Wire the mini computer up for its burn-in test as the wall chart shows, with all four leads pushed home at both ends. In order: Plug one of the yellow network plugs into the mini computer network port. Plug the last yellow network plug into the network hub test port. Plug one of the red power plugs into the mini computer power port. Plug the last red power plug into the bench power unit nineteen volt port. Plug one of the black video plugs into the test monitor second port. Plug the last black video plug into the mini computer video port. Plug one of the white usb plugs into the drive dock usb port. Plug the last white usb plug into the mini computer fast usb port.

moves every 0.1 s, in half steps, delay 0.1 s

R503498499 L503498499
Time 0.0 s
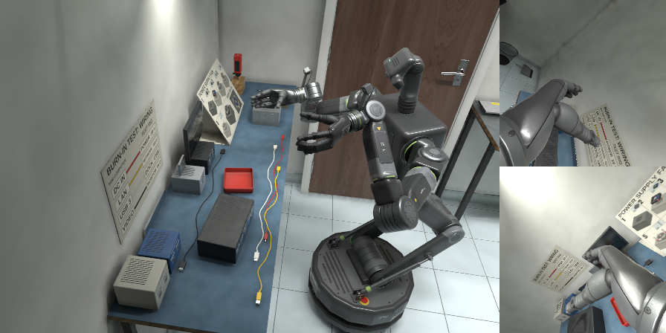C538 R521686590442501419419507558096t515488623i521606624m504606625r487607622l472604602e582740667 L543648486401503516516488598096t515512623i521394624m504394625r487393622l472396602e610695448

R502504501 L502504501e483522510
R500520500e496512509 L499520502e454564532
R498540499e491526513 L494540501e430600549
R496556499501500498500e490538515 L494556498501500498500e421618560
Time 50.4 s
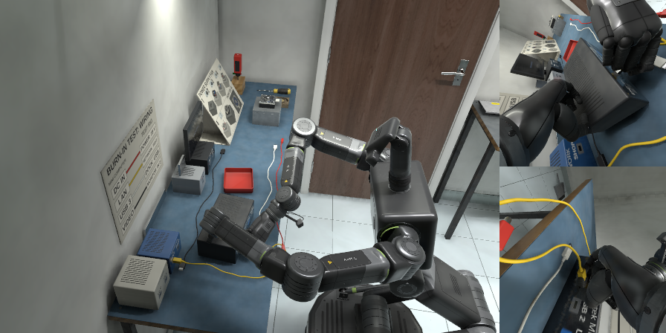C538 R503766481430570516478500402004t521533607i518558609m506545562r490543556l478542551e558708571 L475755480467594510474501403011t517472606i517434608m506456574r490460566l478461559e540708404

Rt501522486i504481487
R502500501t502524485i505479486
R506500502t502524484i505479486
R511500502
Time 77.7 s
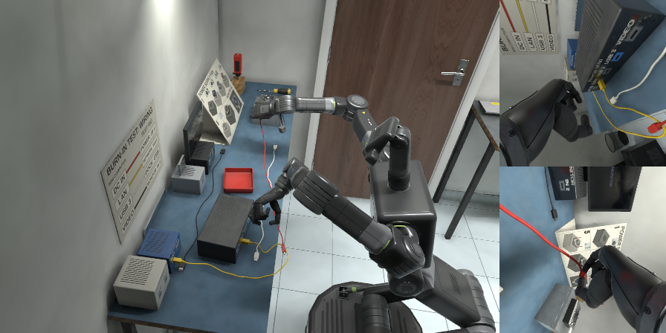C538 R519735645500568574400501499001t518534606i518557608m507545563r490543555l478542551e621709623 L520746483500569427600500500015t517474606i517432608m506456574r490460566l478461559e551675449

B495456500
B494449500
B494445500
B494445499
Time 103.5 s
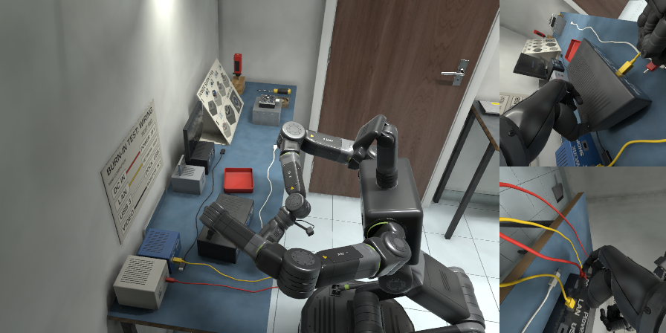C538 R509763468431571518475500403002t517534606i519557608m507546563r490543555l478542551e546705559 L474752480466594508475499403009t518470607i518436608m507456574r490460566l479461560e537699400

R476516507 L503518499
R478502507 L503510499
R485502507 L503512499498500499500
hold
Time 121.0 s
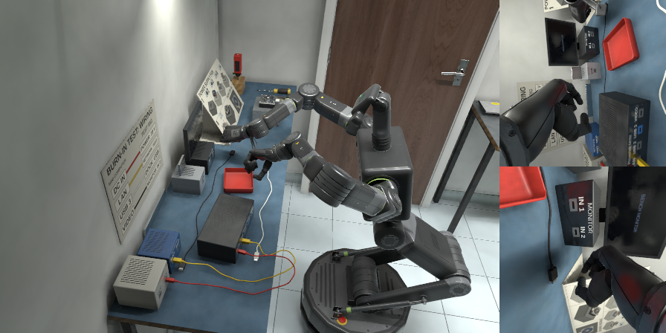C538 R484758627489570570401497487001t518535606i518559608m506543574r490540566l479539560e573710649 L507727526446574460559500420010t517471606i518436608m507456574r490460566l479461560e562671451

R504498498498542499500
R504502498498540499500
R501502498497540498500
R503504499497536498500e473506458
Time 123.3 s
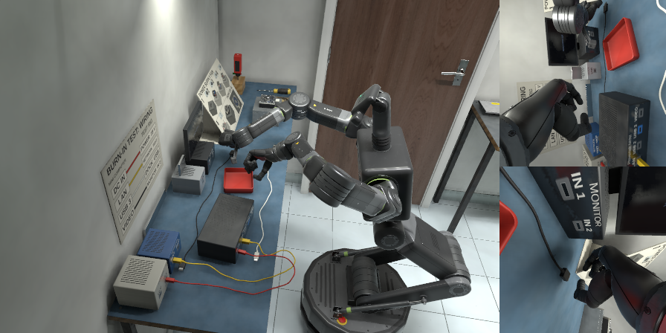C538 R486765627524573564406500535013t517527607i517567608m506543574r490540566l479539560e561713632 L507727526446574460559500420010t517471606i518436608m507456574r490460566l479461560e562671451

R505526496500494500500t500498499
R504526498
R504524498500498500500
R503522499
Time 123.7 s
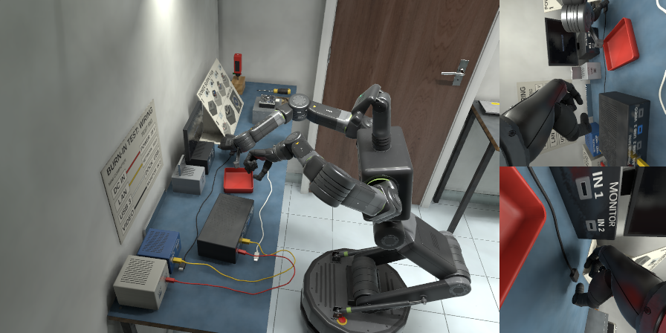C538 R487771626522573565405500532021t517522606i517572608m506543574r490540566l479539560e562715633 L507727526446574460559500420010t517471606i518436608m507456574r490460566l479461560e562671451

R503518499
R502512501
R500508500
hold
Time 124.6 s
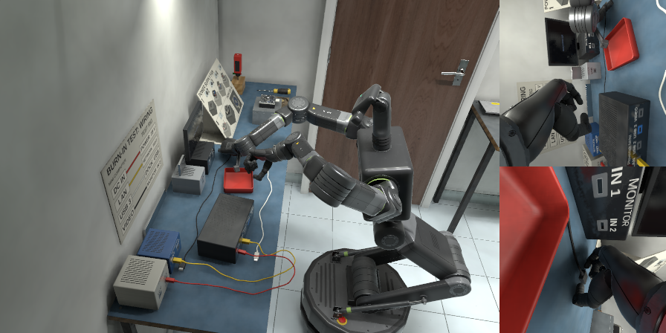C538 R487775626521573565405500531020t517523606i517571608m506543574r490540566l479539560e562718633 L507727526446574460559500420010t517471606i518436608m507456574r490460566l479461560e562671451

Ri501495500
Ri500495500
Rt500502500
Rt500502500i500495500
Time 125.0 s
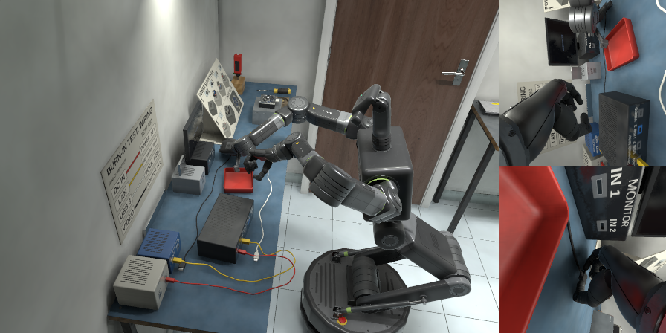C538 R487775626521573565405500531013t517527606i517566608m506543574r490540566l479539560e561718633 L507727526446574460559500420010t517471606i518436608m507456574r490460566l479461560e562671451

Rt500503500
Rt501503500i501495500
R506502499t501503500i501495500
Rt500498500i500499500
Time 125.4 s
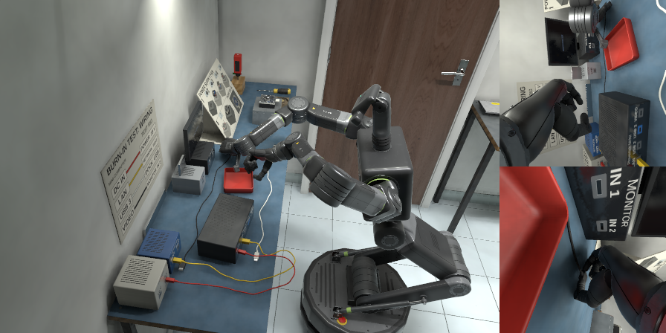C538 R487775626521573565405500531009t517530606i518564608m506543574r490540566l479539560e561718633 L507727526446574460559500420010t517471606i518436608m507456574r490460566l479461560e562671451

Rt500506497i501492496m500500498r500500499l500500499
Rt501515493i503485491m500500497r500500497l501500497
Rt502521490i504481488m500500497
Rm500500497r500500497l501501497
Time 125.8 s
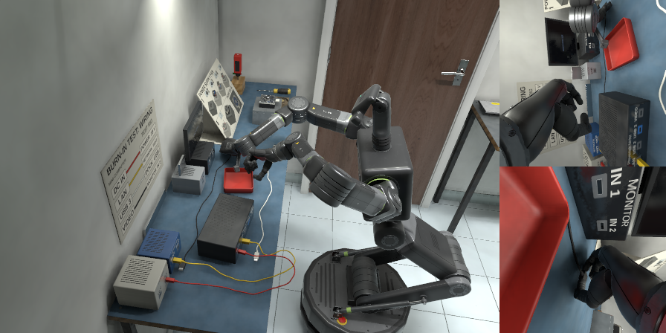C538 R487775626521573565405500531007t517531606i518563607m506543572r490540564l479539558e562718633 L507727526446574460559500420010t517471606i518436608m507456574r490460566l479461560e562671451

Rt503521489i504479488m500500497r500500497l501501497
R503498499m500500497r500500497 L502494501t500506500i499494499
R503490499m500500497r500500497l500500498 L502486501500498500500t500507500i499493500
R502472501498498499500e502480501 L492486502500492500500
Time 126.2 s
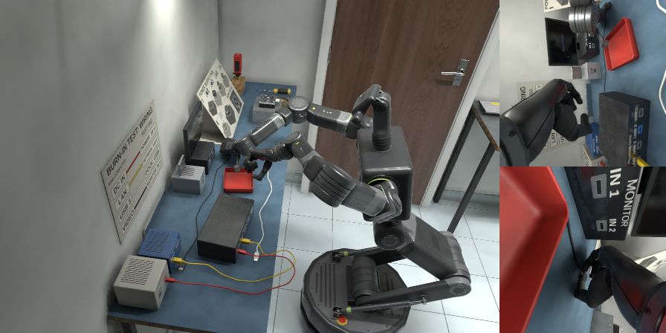C538 R487775626521573565405500531007t518531606i519562608m506543568r490540561l479540554e562718633 L507727526446574460559500420014t517474606i517433607m507456574r490460566l479461560e562671451

R502444501t502520489i504481488m500500497r500501497l500500498 L477498501500482500500
R502420504500498500500t501515492i502485491m500500497l500501498 L462512503500474500500
R503408509t500511494i502489494r500501497l500501498 L451522505499468502500
R505408532500498500500t500510495i502490495m500501498 L443524505499464502500
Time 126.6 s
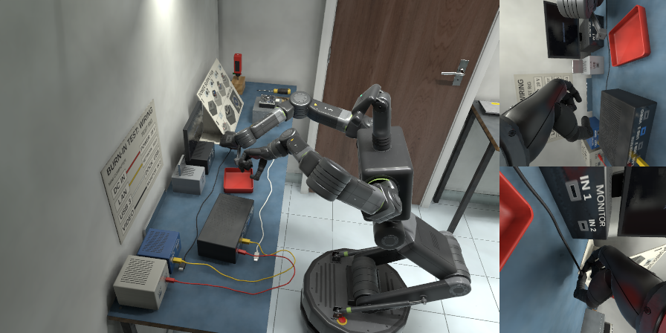C538 R487764626521574565405500530007t518531607i518562608m506543565r491541557l479540552e563713634 L501727526452574453570499428020t517477606i517429608m507456574r490460566l479461560e560670456

R508422559500496500500r499501499l500501499e530460538 L442526507499462502500e468508572
R513444584500496500500m500501499e538472550 L443526505500462500500e468514572
R514466597500494500500e543486554 L443524505499464502500e469520571
R515484602500494500500r500502499 L442524504501464503500e468528568
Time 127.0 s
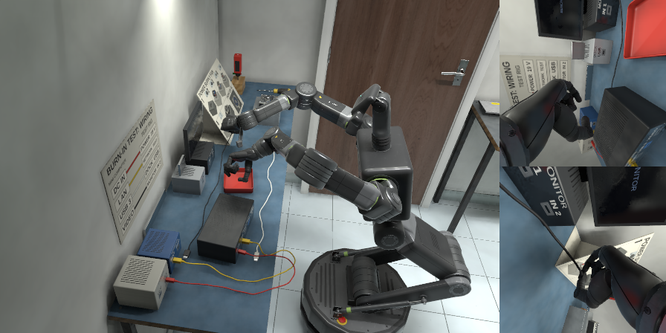C538 R488750639519574565404500528007t518531607i518562608m506544563r490542556l478542551e568705642 L490733527466574441586499449020t517477606i517429608m507456574r490460566l479461560e554672470

R515490602500494500500 L442524504501464503500e467538567
R514490604501496498500 L440526503500464500500e459558564
R512488603500496500500 L441524501500464500500e455574559
R513488601502494501500 L441526498499464502500e461578561
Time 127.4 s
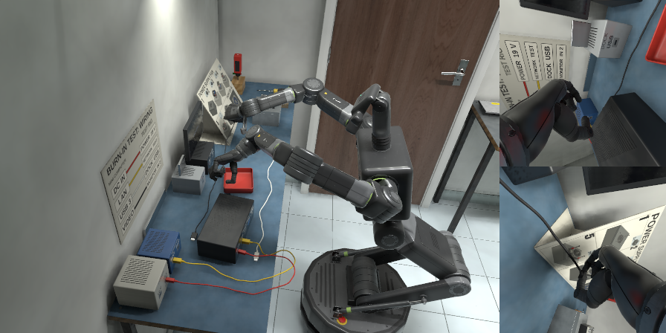C538 R491748660517573566403501524007t518531607i518562608m506545563r490543555l478542551e578705653 L478738528482573435596499472020t517477606i517429608m507456574r490460566l479461560e547679483

R515488602502494501500t500511495i502489494 L441528498499464502500
R515490595500494500500t500510495 L444524500499466502500
R512488586i502490494 L451518501501470503500
R511492566500496500500t500511495i502489494e520502514 L461514500501476503500
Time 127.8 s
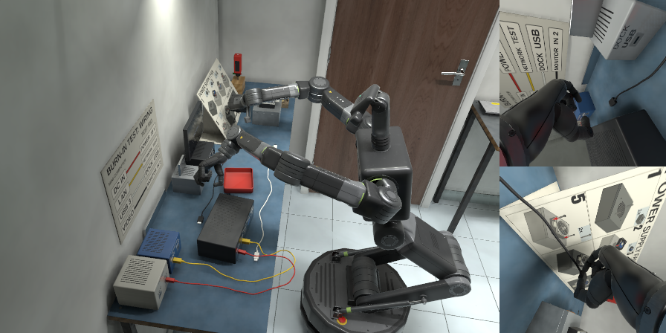C538 R493747680514574566402501520008t518531607i518562608m506545563r490543555l478542551e586707660 L467744528499573432600499497020t517477606i517429608m507456574r490460566l479461560e541693496

R509492547t501513493i503487492e512498508 L472510498499482502500e502556562
R506492531t501512494i503487493 L483508496499488502500
Rt500510495i502490494m500501499
R502498501
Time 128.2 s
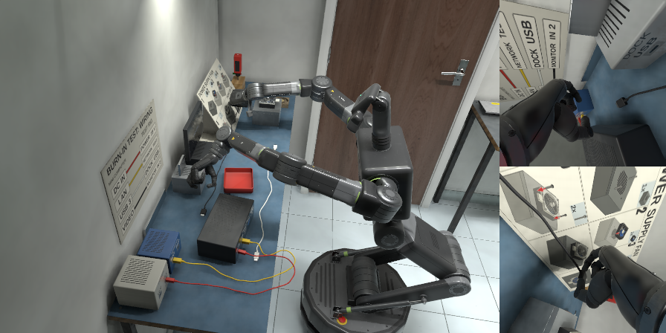C538 R494746690514574566402501519007t518531606i519562608m506545563r490543555l478542551e590707663 L462746528507573432600499509020t517477606i517429608m507456574r490460566l479461560e541703508

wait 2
R502496497
hold
R502494494
hold
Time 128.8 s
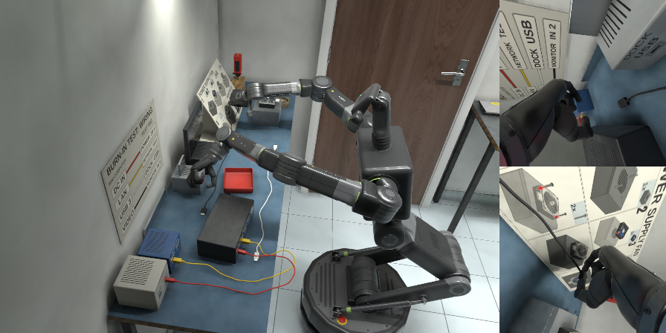C538 R494746690513573566402501519008t517531606i518562608m506546562r490543555l478542551e590707663 L462746528506573432600500509020t517477606i517429608m507456574r490460566l479461560e541703508

hold
hold
L502518497500504500500
L502540497500508500500e490528479
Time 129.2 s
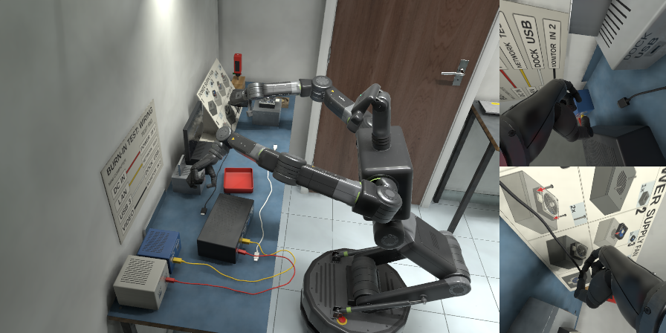C538 R494746690513573566402501519008t517531606i518562608m506546562r490543555l478542551e590707663 L462746528506573432600500508020t517477606i517429608m507456574r490460566l479461560e541703508

L502560494500512500500e483544469
L500564493503512499500e484546470
L499556494502510501500
L502542497500508500500
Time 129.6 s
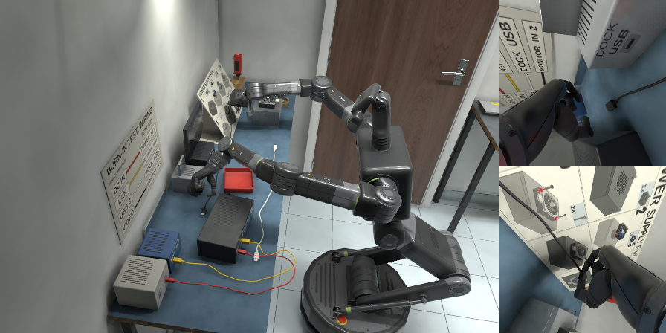C538 R494746689513573566402501519008t517531606i518562608m506546562r490543555l478542551e590707663 L461758528501573432600500501020t517477606i517429608m507456574r490460566l479461560e538709502

L504522498
hold
L502498497502500501500
hold
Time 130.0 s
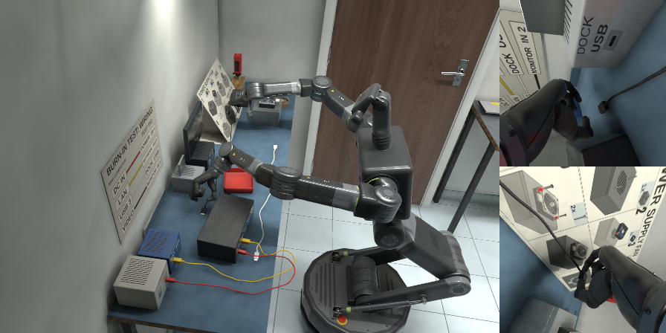C538 R494746690513573566402501519008t517531606i518562608m506546562r490543555l478542551e590707663 L461763528499573432600500498020t517477606i517429608m507456574r490460566l479461560e537712500

hold
L504506498
L505518496500498500500
L508534496500496500500
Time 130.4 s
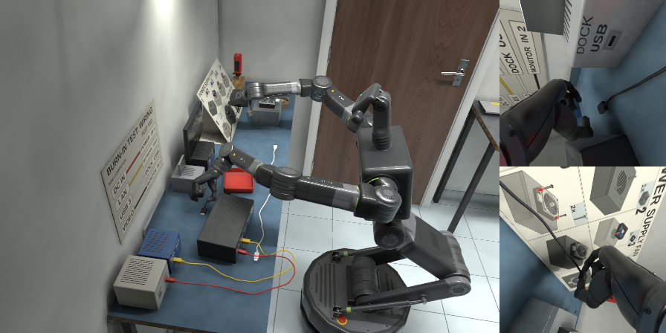C538 R494746690513573566402501519008t517531606i518562608m506546562r490543555l478542551e590707663 L461763528499573432600500498020t517477606i517429608m507456574r490460566l479461560e537712500

L509544497500494500500
L508544498
L504536498
L502524497
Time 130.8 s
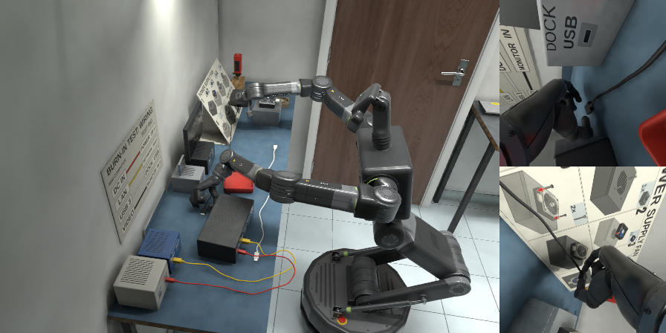C538 R494746690513573566402501519008t517531606i518562608m506546562r490543555l478542551e590707663 L463772528501573432600500501020t517477606i517429608m507456574r490460566l479461560e537717501

L504516498
L504508498
hold
L501498498
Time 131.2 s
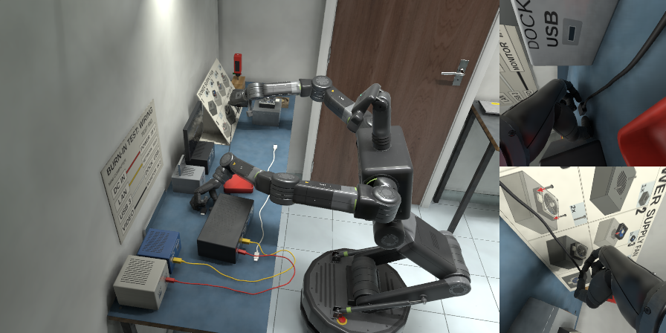C538 R494746690513573566402501519008t517531606i518562608m506546562r490543555l478542551e590707663 L463775528501573432600500501020t517477606i517429608m507456574r490460566l479461560e537720501

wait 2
Lt500495500i500505500
hold
Li501505500
Li501505500
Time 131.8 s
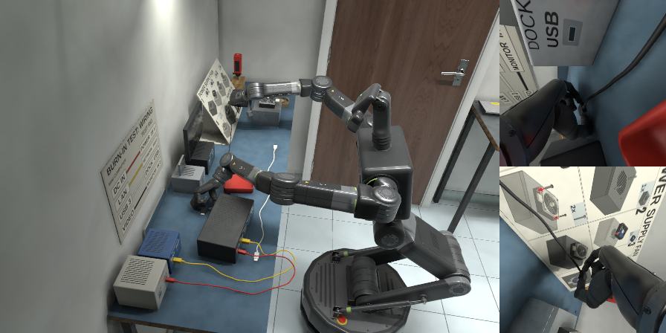C538 R494746690513573566402501519008t517531606i518562608m506546562r490543555l478542551e590707663 L462775528501573432600500501014t517474606i517433608m507456574r490460566l479461560e537720502

Lt501499500i501505500
Lt501498500i501505500
Lt500497500i500505500
Lt500499500i500501500
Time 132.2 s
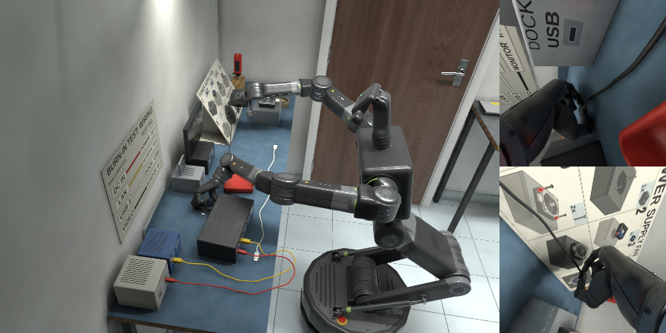C538 R494746690513573566402501519008t517531606i518562608m506546562r490543555l478542551e590707663 L462775528501573432600500501010t518472607i518437608m507456574r490460566l479461560e537720502

Lt500493497i501508496m500500498r500499498l500500499
Lt501485493i503515491m500500497r500500497l500500497
Lt502482491i504518489m500500497
Lt502481490i504520487m500500497r500500497l501500497
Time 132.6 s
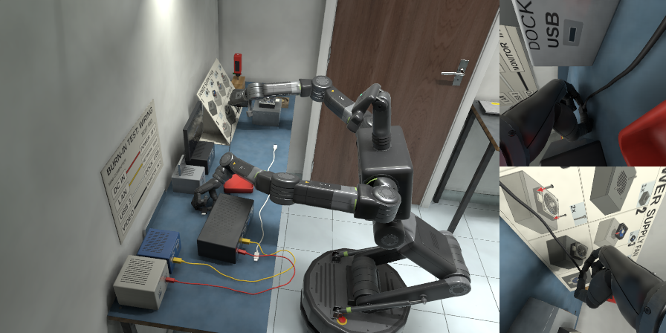C538 R494746690513573566402501519008t517531606i518562608m506546562r490543555l478542551e590707663 L463775528501573432600500501008t518470606i518438608m507456572r491460564l479461558e537720502

Lt502481490i505521486m500500497r500500497
Lm500500497l501499498
Lm500500497r500500497l500500498
hold
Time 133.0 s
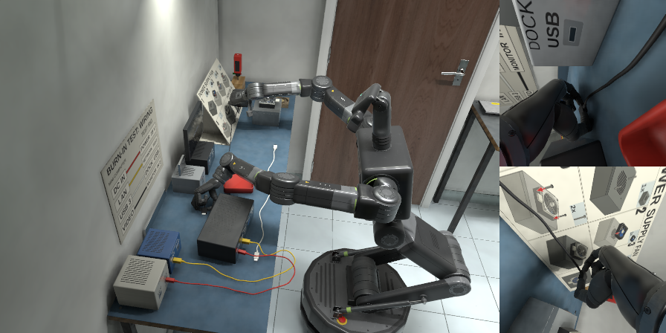C538 R494746690513573566402501519008t517531606i518562608m506546562r490543555l478542551e590707663 L463775528501573432600500501008t518469606i518438608m507456568r491460561l479460554e537720502

R502496497 L502498497m500500497r499500497l500500498
R501492496500498500500 L502490497
R500488493500494500500t502509496m500500501 L502478497m500500497r500499498l500499498
R500490483500488500500 L502452497t500483491i504520487
R500494471500482500500 L504426498t499487493i503516490m500499498r500499498e502458501
